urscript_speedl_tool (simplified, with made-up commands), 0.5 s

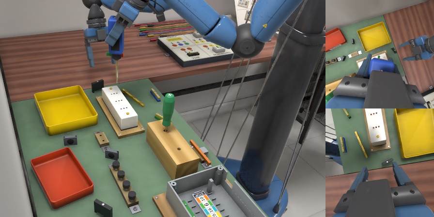R -174 577 1101, 19 91 -38, -90 1 -44, 72. L -119 412 951, -50 87 3, 6 0 100, 46. Base. Camera 684, 4 57 82, 100 -8 0

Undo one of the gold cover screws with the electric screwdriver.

right: speedl(in_tool([0.000, -0.001, -0.001, 0.00, 0.00, 0.00]), a=5)
right: rq_move(60)
left: speedl(in_tool([0.012, 0.086, 0.085, -0.07, 0.00, 0.14]), a=5)
left: rq_move(157)
set_base([0.000, 0.000, 0.000])
